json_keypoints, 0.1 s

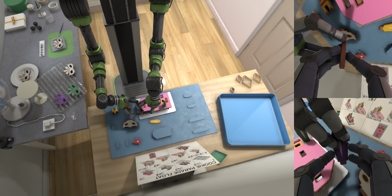R 554 -26 138, 61 68 -39, 75 -66 4, 25, tips 0 -24 146, 12 19 147, -12 17 147. L 566 0 164, 13 -60 -79, 59 68 -42, 6, tips 0 12 146, 12 -12 147, -12 -11 147. Base. Camera 904 -37 1172, -38 8 -92, 23 97 -1
{"right": {"points": [480.4, -107.9, 185.2, 537.2, -11.2, 137.0, 571.1, -40.8, 138.7], "thumb": [0.0, -24.4, 145.9], "index": [11.5, 18.5, 147.3], "middle": [-11.5, 17.1, 147.0]}, "left": {"points": [550.1, 71.5, 259.1, 573.3, 8.5, 158.9, 557.9, -9.3, 169.8], "thumb": [0.0, 11.8, 145.5], "index": [11.5, -11.5, 146.5], "middle": [-11.5, -11.0, 146.5]}, "base": [0.0, 0.0, 0.000]}

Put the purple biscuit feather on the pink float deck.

{"right": {"points": [476.4, -113.1, 188.4, 528.3, -12.1, 140.1, 572.0, -50.2, 142.2], "thumb": [0.0, -31.4, 145.9], "index": [11.5, 27.5, 147.3], "middle": [-11.5, 27.1, 147.0]}, "left": {"points": [550.1, 71.5, 259.1, 571.5, 6.4, 160.1, 559.6, -7.3, 168.6], "thumb": [0.0, 6.8, 143.3], "index": [11.5, -6.7, 144.7], "middle": [-11.5, -6.9, 144.9]}}
